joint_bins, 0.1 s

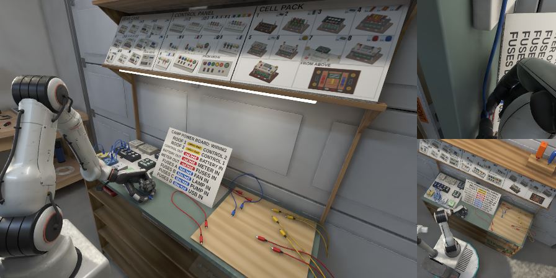R joints -41 26 133 118 -76 -70, 486 52 7, 5 -84 -55, 100 5 0, 0, tips 24 52 154, 26 80 156, 9 61 97, -14 57 86, -30 57 78. Torso joints 489. Base. Camera 11 -547 662, 78 48 -40, 55 -83 6

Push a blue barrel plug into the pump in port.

128 127 128 128 128 127 0 128 129 127 128 126 127 128 128 127 128 128 127 128 128 127 128 128 128 128
